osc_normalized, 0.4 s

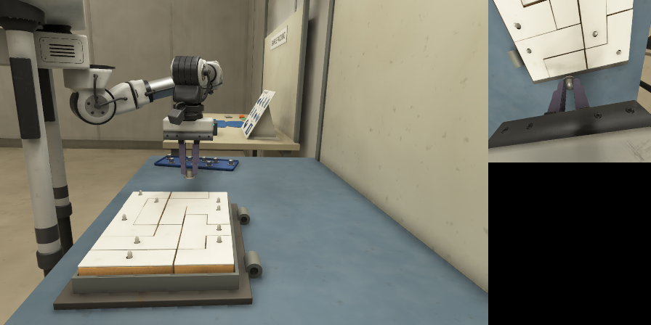R 438 -297 109, 0 0 -100, -94 34 0, 16. Base. Camera 243 -1010 316, 42 87 -25, 91 -42 3

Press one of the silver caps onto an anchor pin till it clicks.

[-0.341, -0.538, -0.002, 0.000, 0.000, 0.000, 1.00, 0.000, 0.000, 0.000]
